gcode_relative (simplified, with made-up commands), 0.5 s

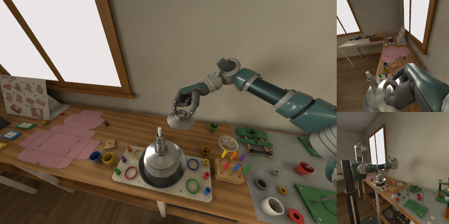R 458 44 320, -66 20 -72, 29 96 0, 25, tips 15 18 124, 15 72 125, 6 45 63, -10 42 56, -22 42 51. Base. Camera 137 17 606, 73 18 -66, 23 -97 0

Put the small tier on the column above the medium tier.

G91 G1 X-75.9 Y46.4 Z60.5 A-0.4 B0.3 C3.5 S10.0
